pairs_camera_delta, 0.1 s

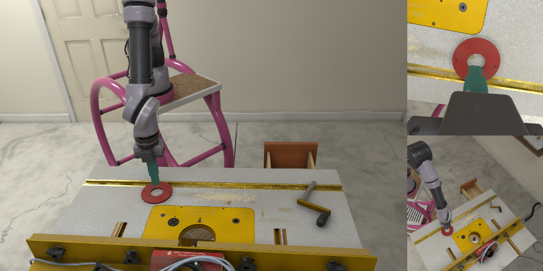R -146 137 1023, 8 84 54, -100 4 7, 0. Camera 1587, -8 -84 -53

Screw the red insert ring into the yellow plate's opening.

position x=+0 y=+19 z=+13
